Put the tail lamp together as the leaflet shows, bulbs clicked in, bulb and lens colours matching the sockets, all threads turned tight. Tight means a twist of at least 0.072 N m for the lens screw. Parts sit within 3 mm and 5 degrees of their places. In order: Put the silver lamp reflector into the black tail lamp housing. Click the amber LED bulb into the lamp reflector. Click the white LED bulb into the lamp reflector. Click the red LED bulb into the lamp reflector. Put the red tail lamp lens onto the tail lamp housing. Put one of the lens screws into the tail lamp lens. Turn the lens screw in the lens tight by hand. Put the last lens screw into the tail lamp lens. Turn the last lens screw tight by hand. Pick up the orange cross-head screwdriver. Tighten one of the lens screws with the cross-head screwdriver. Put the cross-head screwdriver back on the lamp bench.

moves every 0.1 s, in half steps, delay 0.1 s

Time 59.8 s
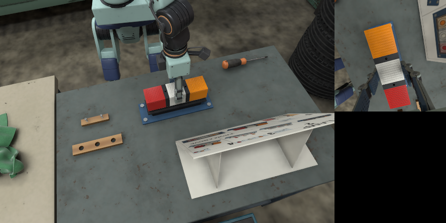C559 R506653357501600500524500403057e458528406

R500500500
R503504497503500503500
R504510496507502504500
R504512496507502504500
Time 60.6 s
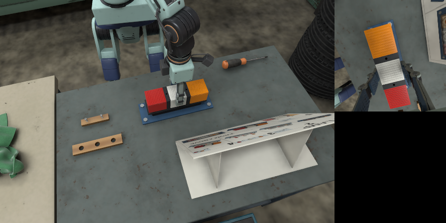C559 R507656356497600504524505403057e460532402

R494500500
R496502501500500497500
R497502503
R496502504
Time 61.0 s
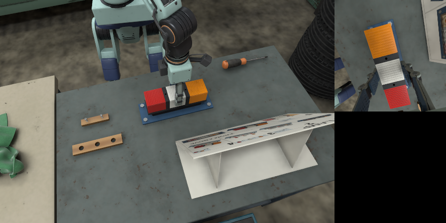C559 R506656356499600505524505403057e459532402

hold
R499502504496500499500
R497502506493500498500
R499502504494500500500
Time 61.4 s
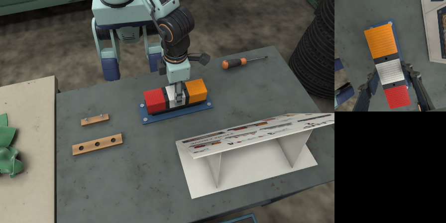C559 R506657357500600502524502403057e459531403

R500502500
R501504499
R501504499500500500500
hold
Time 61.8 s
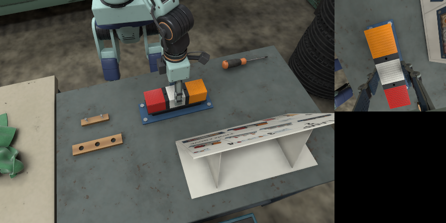C559 R506657357500600500524500403057e459530404

hold
R500504500500500500515
hold
hold
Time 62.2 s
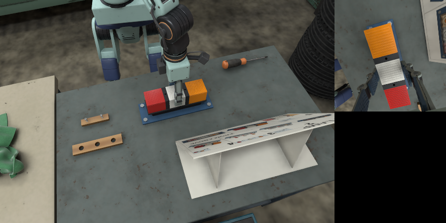C559 R506658357500600500524500403064e459530404

hold
hold
hold
R500478500
R497456500500498500497
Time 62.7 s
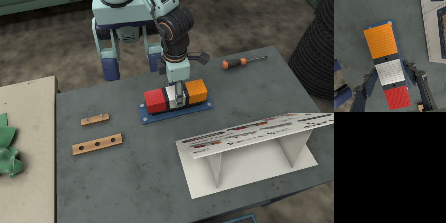C559 R506657357500600500524500403072e459530404

R477442497500490500500
R455442493500478500490e457476527
R428462489500462500500
R410488484501448501491
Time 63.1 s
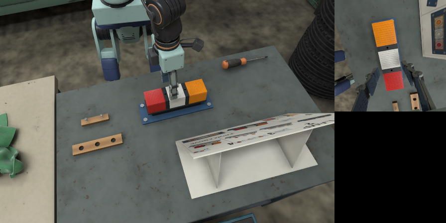C559 R499645356501600499536499407062e454525410

R403504482503444500500
R400510482503444500492
R400512482500444500500
R403512485500446500492e438510502
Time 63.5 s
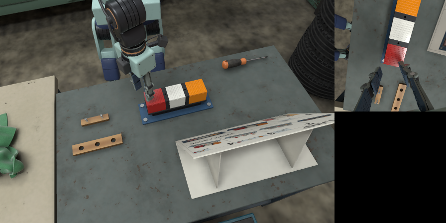C559 R477646352501600500571499430048e441524412

R403514485501446501500e436514500
R401518484499446501492e439518500
R403520482499446501500
R407522484500448500494
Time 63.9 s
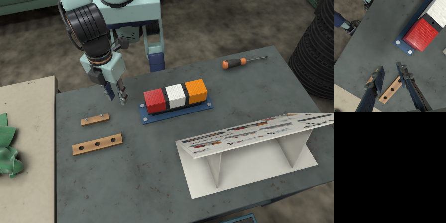C559 R456650348501600499593499464034e427527412

R424526487501454501500
R445532492500464503500
R466536494499478501500
R480536497
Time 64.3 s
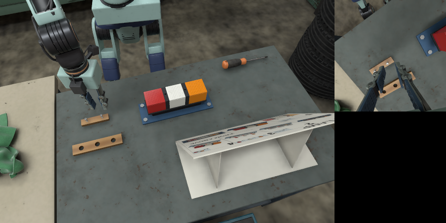C559 R441656345500600500600500495029e416532411

R490534498
R497530500
R500520500
hold
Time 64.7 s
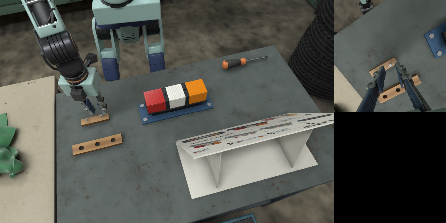C559 R439663345501600499600499497029e414536408

hold
hold
R500514500500500500497
R500526500500500500489e492516486
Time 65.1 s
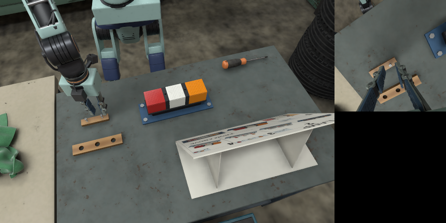C559 R439663345500600499600500496029e414536408

R500530500
R499524499
R500514500
hold
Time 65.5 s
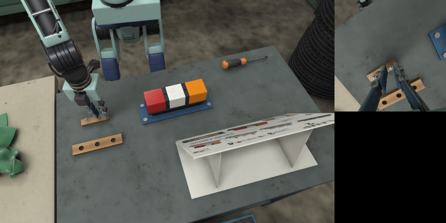C559 R439669345501600499600499496018e413539405

hold
R500498500500500500481
hold
hold
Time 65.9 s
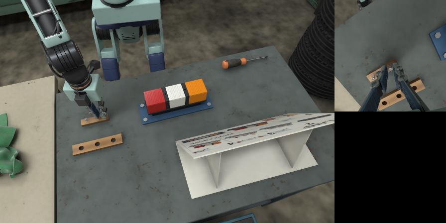C559 R439669345500600499600499496012e413539404

hold
hold
hold
R500488500
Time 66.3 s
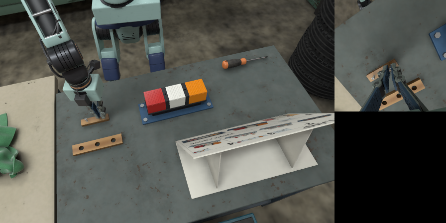C559 R439669345500600499600499496007e413539404

R500472500
R500456500
R501446501
R510432502500494500500
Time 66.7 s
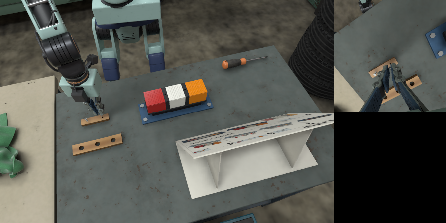C559 R439662345500600499600500497007e414536407

R518428502500484500500e506472533
R525444503501454501500e495488521
R528470506503426500500
R535484505501414499500
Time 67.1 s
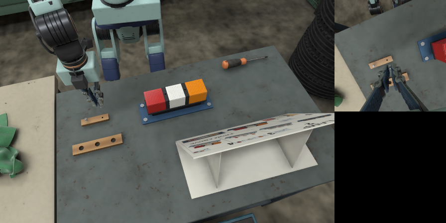C559 R443649346500600499598500522007e415531414

R541488505500410500500
R542488507500412500500e485514493
R544488508500412500500e482518490
R542488507500410500500
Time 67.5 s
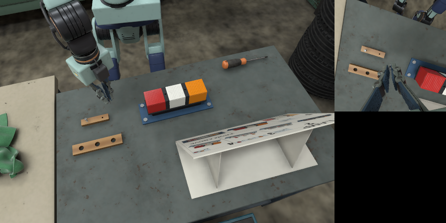C559 R452646347500600499562501578007e412533413

R545490507500410500500
R545490507501412499500
R544490508501412499500e486526480
R542492507500410500500e488528479
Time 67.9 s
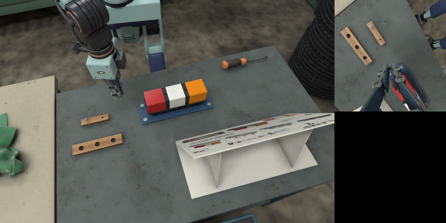C559 R462643349501600499498501600007e409536411

R545492507500410500500e493528476
R545492507500410500500e495528474
R542492507500410500500e498528474
R542494507500410500500e499530473
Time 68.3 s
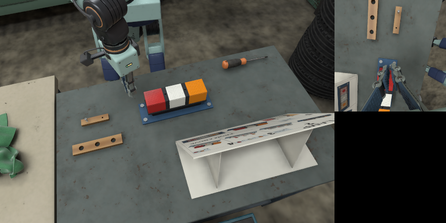C559 R471641351500600499435501576007e408542405

R542494507500412500500e503530472
R542494507500412500500e506530472
R544496508501412499500e508530470
R545496507501410499500e510530471
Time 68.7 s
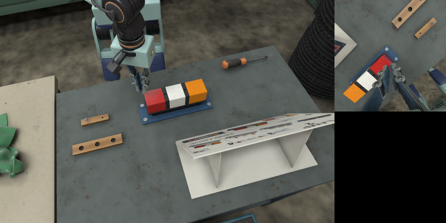C559 R481640352500600499401500517007e408549399

R544496508500410500500e513530471
R542496507500412500500e516530471
R542496507500414500500e518528472
R538498505500422500500e516526476
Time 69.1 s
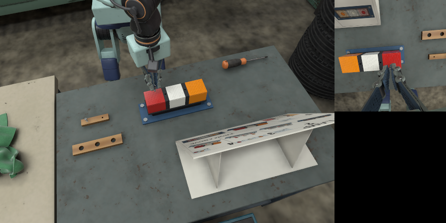C559 R490639354500600500413500451007e411555393

R528502503499434499500
R520506503500450500500
R514510503500470500500
R510518502500486500500
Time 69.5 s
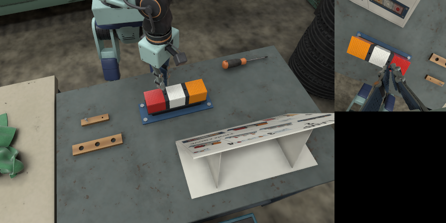C559 R496639355500600499443500418007e415560388

R504522501
R501516501
hold
R500500500
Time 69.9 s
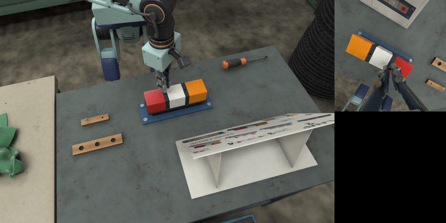C559 R497643355500600500446500416007e416562387

hold
R500502500
R500506500
R500512500
R500514500
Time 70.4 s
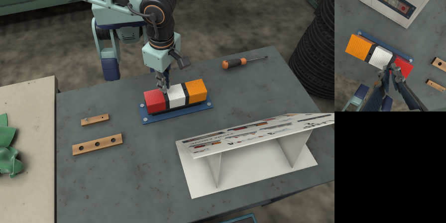C559 R497644355500600499446500416007e416562387

R500512500
R500506500
R500502500
hold
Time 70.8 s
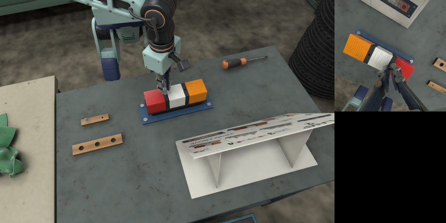C559 R497646355500600499446500416007e416563386

hold
R500506500
R500514500500502500500
R500516500e496514496
R499514499
R499512499
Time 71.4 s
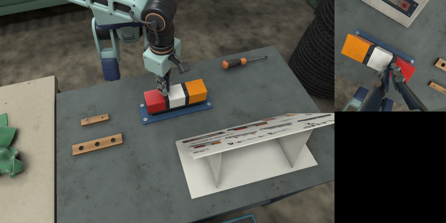C559 R497648355500600500445500416007e415565386

R500510500
R500508500
hold
hold
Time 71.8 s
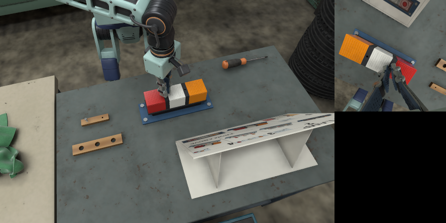C559 R497650355501600499445500416007e416566385

R499504499500534500500
R499504499500572500500
R499504499500592500500e507476507
R500502500500602500500
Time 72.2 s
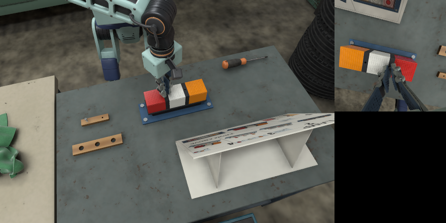C559 R497650355501600500420500440007e416563386

R500502500500608500500e513470510
R500502500499610501500
R500502500500606500500
R500502500500606500500e517468512
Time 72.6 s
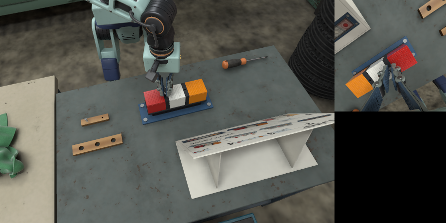C559 R497650355501600499401501517007e419556388

R500502500500608500500
R500502500501606501500
R500502500501606501500e525468515
R500502500500608500500
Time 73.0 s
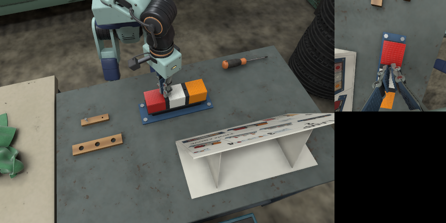C559 R497650355501600500445501584007e423549392

R500502500499608501500e527468516
R500502500500606503500
R500502500500608500500
R500502500500608500500
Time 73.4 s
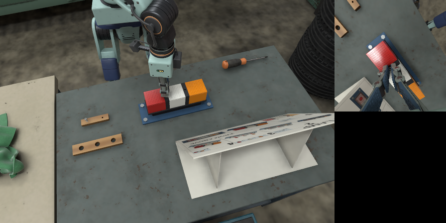C559 R497650355500600500524500597007e429542395

R500502500500608500500e529474516
R500502500500606500500
R500502500500606500500
R500502500500608500500e535476516
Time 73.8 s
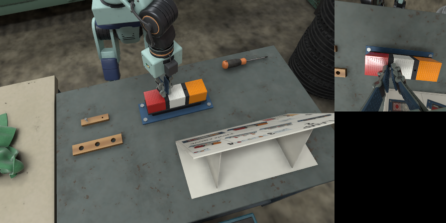C559 R497650355501600500587499549007e436535399

R500502500500608500500
R500502500500608500500
R500502500501608501500e532486516
R499502499501606501500
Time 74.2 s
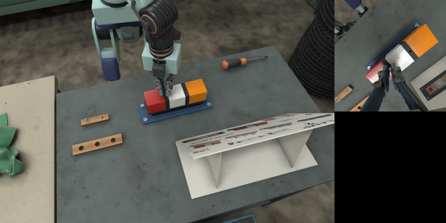C559 R497651355501600500595499468007e444530403

R499502499499606501500
R499502499499606501500e531486515
R499502499499606501500
R499502499500606500500
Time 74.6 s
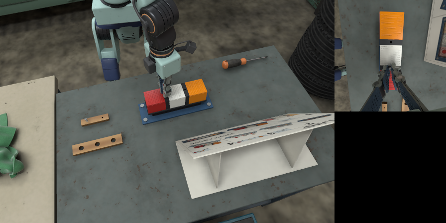C559 R497651355501600500542499409007e451527407

R499502499500606500500
R499502499499606501500e528494512
R500500500500596503500
R499500499500582500500
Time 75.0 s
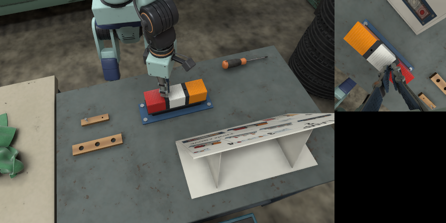C559 R498651355501600500464500407007e457525410

R499500499500548500500
hold
hold
hold
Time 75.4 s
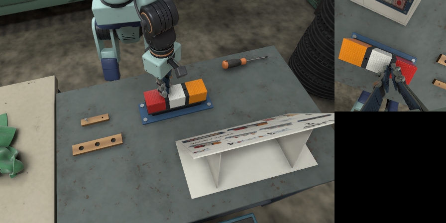C559 R497651355501600500438501422007e460524411

R500500500500500500510
R500500500500500500508
hold
R500502500
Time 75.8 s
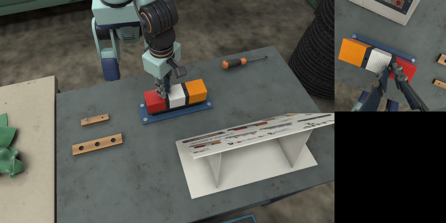C559 R497651355501600500437501422015e460524411

R500500500499480501500
R500500500500446500500
R500500500500418500500
R500502500500404500500e469508485
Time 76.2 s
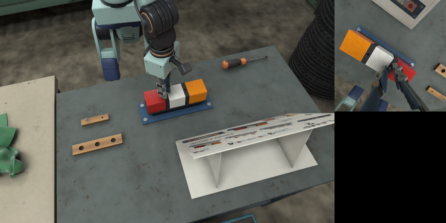C559 R497651355501600500461500408016e459525411

R501500501500396500500
R500500500500394500500
R500500500500392500500
R500500500500394500500e466512482
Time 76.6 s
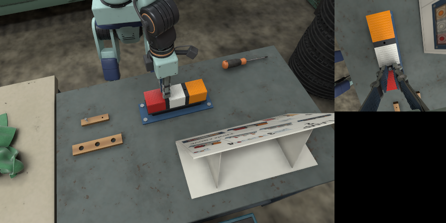C559 R497651355501600499538499408015e453526408

R500500500500392500500
R499502499500394500500
R500500500501392501500e465518481
R500500500501392501500
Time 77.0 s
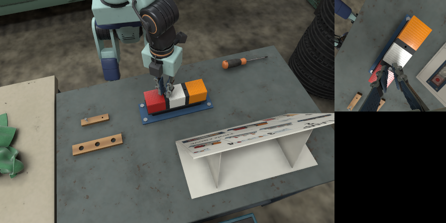C559 R497651355500600499594499465016e446529404

R500500500501392499500
R501500501501394499500e464524482
R500502500500394500500
R499502499500392500500
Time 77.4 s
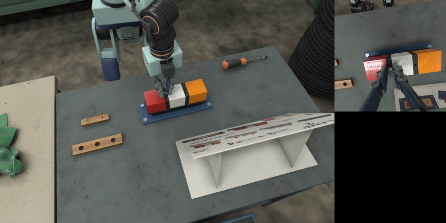C559 R497651355501600500589500545015e438534400

R500500500500394500500e466528480
R500500500500394500500
R500502500500394500500
R501500501500394500500e471534481
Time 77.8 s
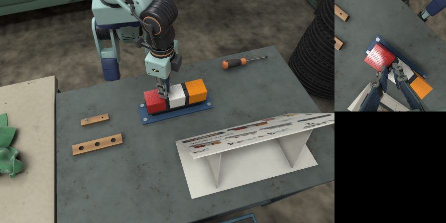C559 R497651355501600500528500596016e431539396

R500500500500392500500
R500502500500392500500
R500502500500394500500e475538483
R500500500500392500500
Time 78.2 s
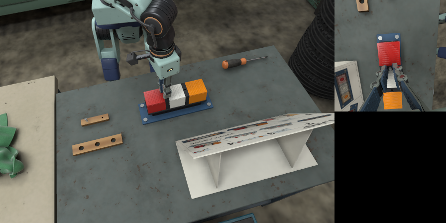C559 R497651355501600500449501586015e425547392

R499500499500392500500
R501500501500392500500e482536484
R501500501500394500500
R500500500500394500500e483536486
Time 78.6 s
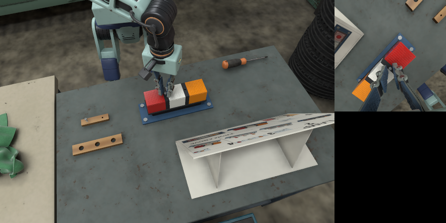C559 R497650355501600500402501521016e420555389

R500500500500392500500
R500502500500394500500e489534488
R500502500500398500500
R500500500500408500500e492528491
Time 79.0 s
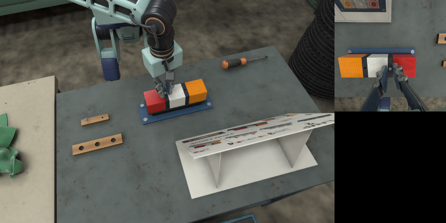C559 R497650355501600500418500443015e417562386

R500500500500434500500
R500500500500470500500
R500500500500494500484
hold
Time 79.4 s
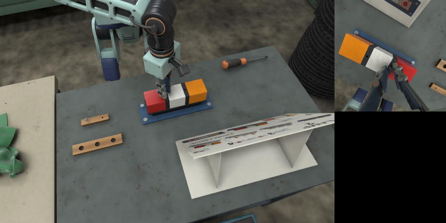C559 R497650355501600500446500416015e415566385

hold
R500500500
hold
hold
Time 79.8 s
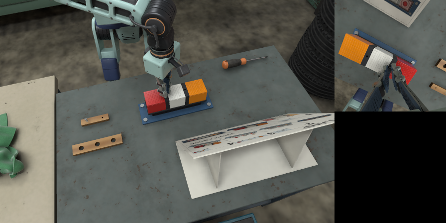C559 R497650355501600500445500416008e415566385

R500500500500518500500
R500500500500552500500
R500500500500580500500e508480506
R500500500499598501500
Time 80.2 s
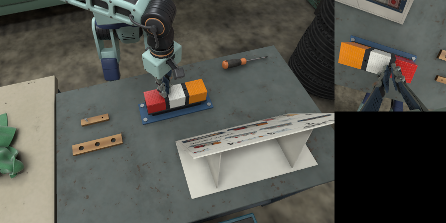C559 R497650355501600500425501433008e416564386

R500500500499606501500e513470510
R500500500500606500500
R500500500500608500500
R500500500500606500500e518466510
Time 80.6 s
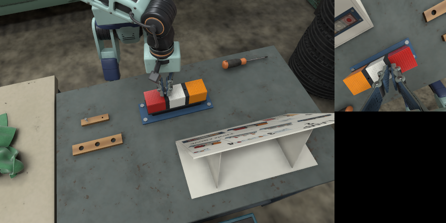C559 R497650355501600500400501507008e418558388

R500500500500606500500
R499500499500606500500e521468513
R499500499501606501500
R500500500501608501500
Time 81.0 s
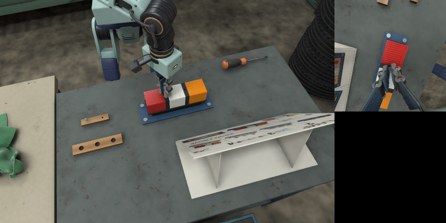C559 R497651355501600500437501578008e422550391

R500500500499608501500e527466516
R500500500499608501500
R499500499500608500500
R500500500500608500500e531468518
